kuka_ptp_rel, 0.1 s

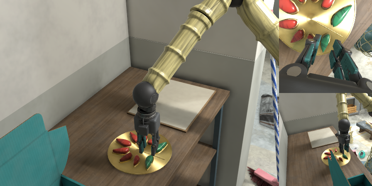R joints 142 26 29 110 -48 -55 -29, 697 -177 80, 0 -1 -100, -96 29 0, 33. Torso joints 485. Camera 640 731 896, 7 -84 -54, -100 -5 -6

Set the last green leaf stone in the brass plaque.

PTP_REL {A1 0.98, A2 -0.06, A3 -0.92, A4 0.65, A5 0.68, A6 0.39, A7 2.63}
GRIP(73.3)
